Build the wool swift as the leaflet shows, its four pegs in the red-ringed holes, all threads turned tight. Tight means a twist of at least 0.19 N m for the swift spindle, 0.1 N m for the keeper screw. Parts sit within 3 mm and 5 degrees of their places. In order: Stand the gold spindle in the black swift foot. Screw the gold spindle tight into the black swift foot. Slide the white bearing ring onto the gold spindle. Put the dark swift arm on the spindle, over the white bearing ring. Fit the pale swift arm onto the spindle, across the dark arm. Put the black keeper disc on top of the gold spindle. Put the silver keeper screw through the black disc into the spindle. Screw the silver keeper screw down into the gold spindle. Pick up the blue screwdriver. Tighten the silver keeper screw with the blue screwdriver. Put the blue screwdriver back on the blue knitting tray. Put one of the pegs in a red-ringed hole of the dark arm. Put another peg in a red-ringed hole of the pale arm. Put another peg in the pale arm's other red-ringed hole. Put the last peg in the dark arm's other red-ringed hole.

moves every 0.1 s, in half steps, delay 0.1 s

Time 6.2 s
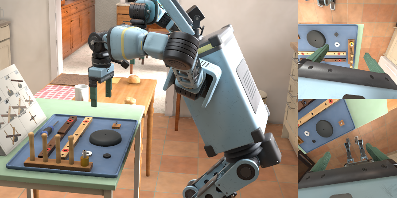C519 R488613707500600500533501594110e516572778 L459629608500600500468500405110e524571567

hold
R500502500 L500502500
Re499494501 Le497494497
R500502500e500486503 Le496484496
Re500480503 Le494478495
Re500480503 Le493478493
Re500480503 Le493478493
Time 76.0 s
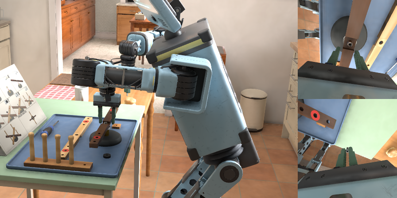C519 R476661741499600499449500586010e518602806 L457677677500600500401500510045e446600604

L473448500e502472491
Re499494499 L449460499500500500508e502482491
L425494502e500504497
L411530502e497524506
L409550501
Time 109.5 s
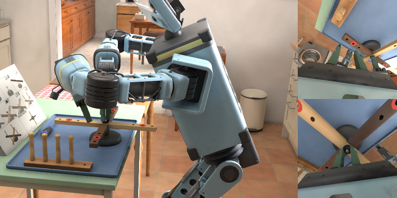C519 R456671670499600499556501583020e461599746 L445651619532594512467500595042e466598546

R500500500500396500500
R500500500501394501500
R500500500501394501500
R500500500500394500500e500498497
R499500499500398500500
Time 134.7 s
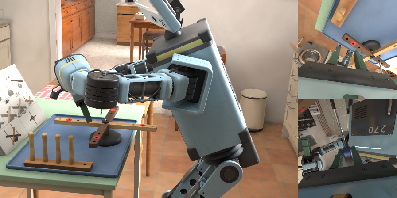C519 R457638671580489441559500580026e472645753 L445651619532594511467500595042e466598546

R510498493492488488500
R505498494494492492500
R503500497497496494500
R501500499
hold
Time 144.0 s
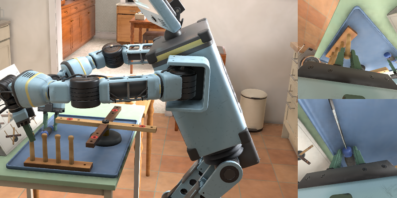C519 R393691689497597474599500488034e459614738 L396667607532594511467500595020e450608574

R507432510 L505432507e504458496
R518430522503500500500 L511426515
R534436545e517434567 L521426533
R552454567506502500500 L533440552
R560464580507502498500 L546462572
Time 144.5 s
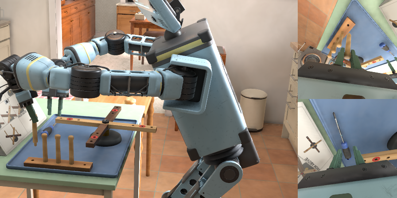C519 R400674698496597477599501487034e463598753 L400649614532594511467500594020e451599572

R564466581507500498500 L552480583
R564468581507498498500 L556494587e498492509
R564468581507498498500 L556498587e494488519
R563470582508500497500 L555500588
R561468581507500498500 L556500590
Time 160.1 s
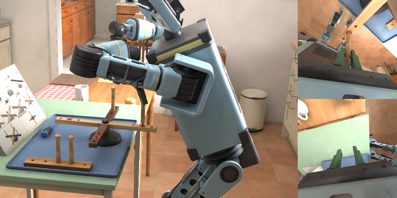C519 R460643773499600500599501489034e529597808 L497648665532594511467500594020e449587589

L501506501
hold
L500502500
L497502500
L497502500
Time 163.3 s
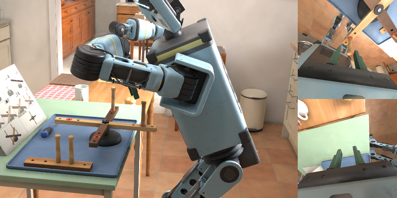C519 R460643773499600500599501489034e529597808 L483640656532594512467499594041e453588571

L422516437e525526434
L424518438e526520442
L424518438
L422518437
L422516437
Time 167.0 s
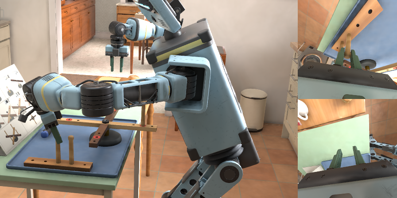C519 R460643773499600500599501489034e529597808 L421669605532594511467500595020e462607550

L499450501
L499430507
L499422521e496462510
L499426545
L497440568
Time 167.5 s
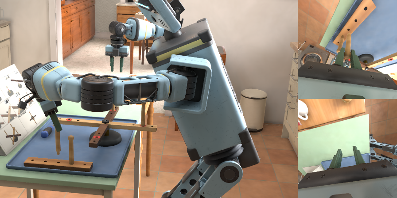C519 R461643773499600500599501489034e529597808 L420655607532594511467500594020e462601551

L495466588
L494484604
L495496609e462492577
L495498609e467488581
L495498606
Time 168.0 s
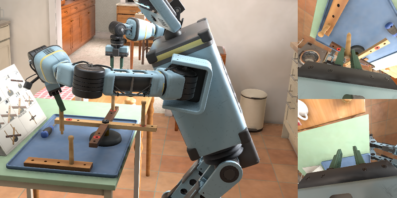C519 R460644773499600500599501489034e529597808 L419646631533594511467500595020e453597568

L495498606
L495500606
L494498601e484494594
L497500586
L497498568
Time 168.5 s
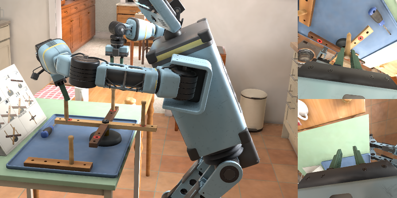C519 R460644773499600500599501489034e529597808 L418645661533594511467501595020e447596593

L498500550
L497500536
L498500523
L499500513
L500500506
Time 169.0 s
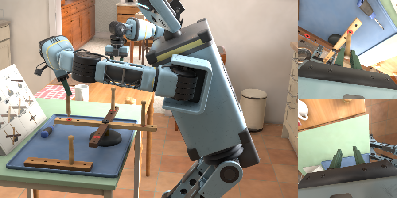C519 R460643773499600500599501489034e529597808 L418645674532594511467500595020e446597607

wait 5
L499500499
hold
hold
hold
L501508499
L503516497
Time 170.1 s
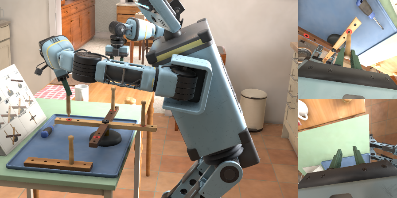C519 R460643773499600500599501489034e529597808 L418645674532594511467500595020e446597607

L501516499
L500512500
L500510500
L500508500
hold
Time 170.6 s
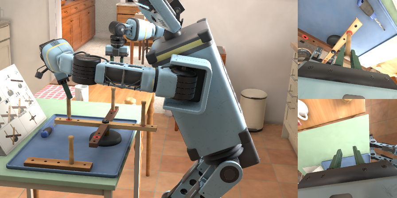C519 R460643773499600500599501489034e529597808 L418649674532594511467500595020e446599606

L499502501
L501502501
L503502500
L501502499
L500504500
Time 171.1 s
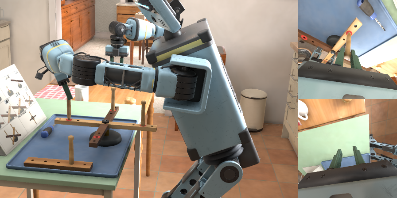C519 R460643773499600500599501489034e529597808 L418650674532594511467500595020e446599606

hold
hold
hold
hold
L500506500
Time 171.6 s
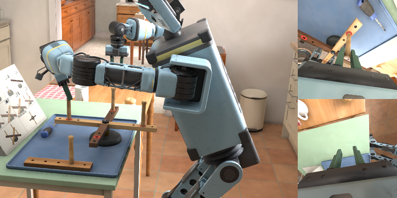C519 R460643773499600500599501489034e529597808 L418650674532594511467500595020e446600606

L500510500e500498500
L499512499
L500508500
L500506500
L500502500
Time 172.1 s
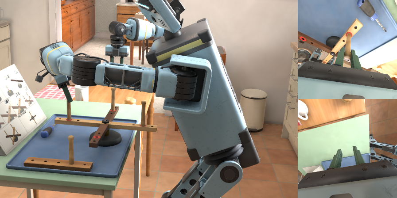C519 R460643773499600500599501489034e529597808 L418653674532594511467500595020e446600606

hold
hold
L500500500500500500521
hold
hold
hold
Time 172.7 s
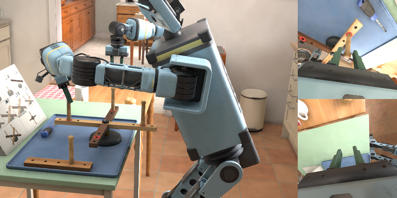C519 R460643773499600500599501489034e529597808 L418653674532594511467500595041e446600606

L500496500
L500478500
L500456497
L502438486
L507432469e503460473
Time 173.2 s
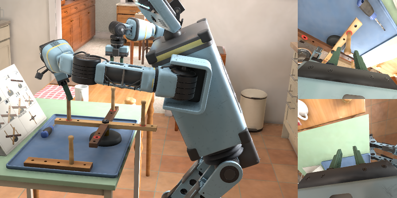C519 R460643773499600500599501489034e529597808 L418648674532594511467500595041e446598606

L515450443e505466442
L518476419
L519504406
L521520403
L523528404e521510406
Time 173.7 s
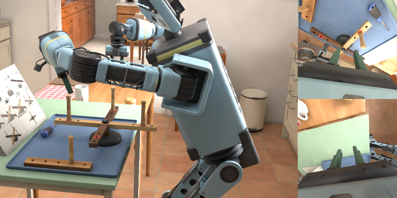C519 R460643773499600500599501489034e529597808 L422639654532594511467500594041e449594582

L521528406
L520528404
L520530404
L520528404e542516419
L521528406e546512423
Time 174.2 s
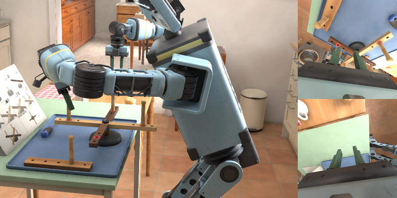C519 R460643773499600500599501489034e529597808 L428647628532594511467500594041e458598558

L522526408e549514429
L519524414e547512440
L514522431e539510454
L511516453
L505508477
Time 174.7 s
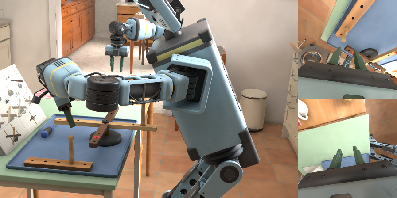C519 R461643773499600500599501489034e529597808 L432653606532594511467500594041e468601544

hold
hold
L500498500
hold
hold
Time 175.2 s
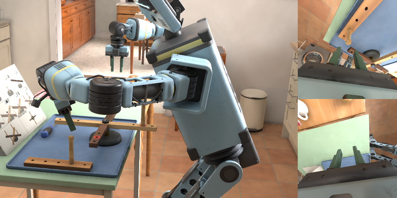C519 R460643773499600500599501489034e529597808 L433654603532594511467500595041e469601542

hold
hold
L500522500
L500544500
L501558499
L500556497
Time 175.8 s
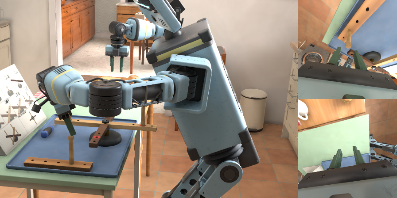C519 R460643773499600500599501489034e529597808 L433660603532594511467500595041e469603543

L500544500
L500526500e499504501
L500512500
hold
hold
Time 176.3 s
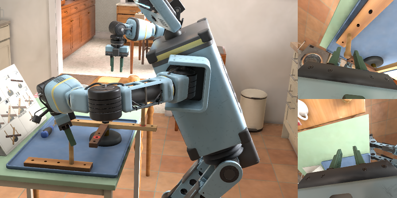C519 R460643773499600500599501489034e529597808 L433668603532594511467500595041e469607543

L500500500500500500460
hold
hold
hold
hold
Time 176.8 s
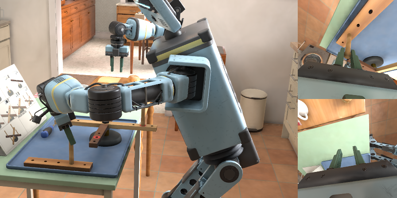C519 R460643773499600500599501489034e529597808 L433668603532594511467500595020e469607543

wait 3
L499500501
hold
hold
L500478500
L501452501
L505430507
L512422516
L526426534e495464509
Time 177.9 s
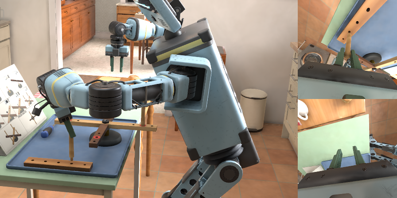C519 R460643773499600500599501489034e529597808 L434657604532594511467500594020e469602543

L538440551
L551462569
L557480577
L553492570
L542496555e483490522
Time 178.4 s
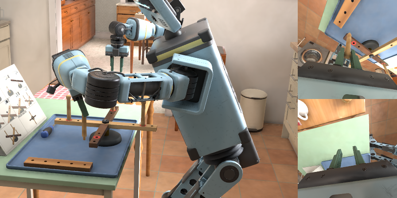C519 R461643773499600500599501489034e529597808 L446645621532594511468500595020e465597548

L530500541e487492518
L521498530e489494515
L515498519
L509502511
L503500506
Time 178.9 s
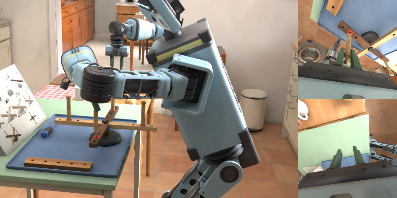C519 R461644773499600500599501489034e529597808 L453645630532594511467500595020e462596552

hold
hold
L499506499
L499514499
L499516499
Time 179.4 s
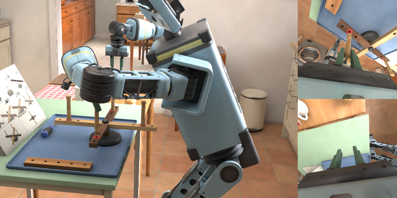C519 R461643773499600500599501489034e529597808 L453646630532594511467500595020e462596552

L499512499
L499510499
L500508500
L500504500
L501502499
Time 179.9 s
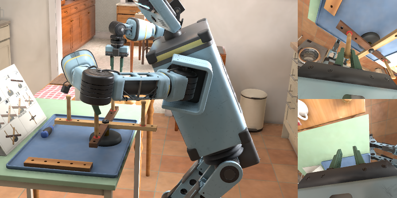C519 R460643773499600500599501489034e529597808 L453649630532594511467500595020e462598552

L500502500
L500502503
L500504503
L500504500
hold
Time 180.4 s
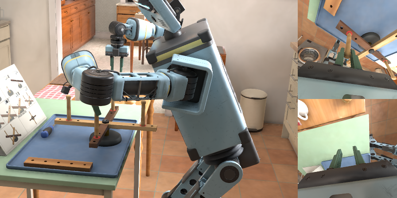C519 R460643773499600500599501489034e529597808 L453650630532594511467500595020e462598552

hold
hold
L500506500
L499510499
L499512499
L500510500
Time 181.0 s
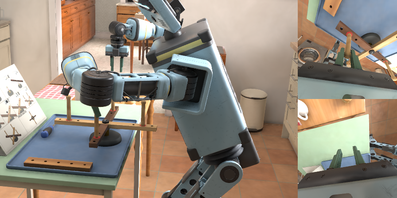C519 R460643773499600500599501489034e529597808 L453651630532594511467500595020e462599552

hold
L500502500
L500502500
hold
L500500500500500500521
hold
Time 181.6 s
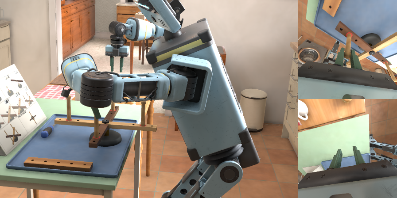C519 R460643773499600500599501489034e529597808 L453652630532594511467500595020e462600552

hold
hold
L501496499
L500476497
L498454493e507474495
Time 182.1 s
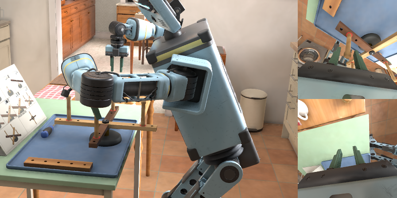C519 R460643773499600500599501489034e529597808 L453652630532594511467500595041e462599552

L492440476
L485438454
L478456426
L472478406
L470494399e546506453
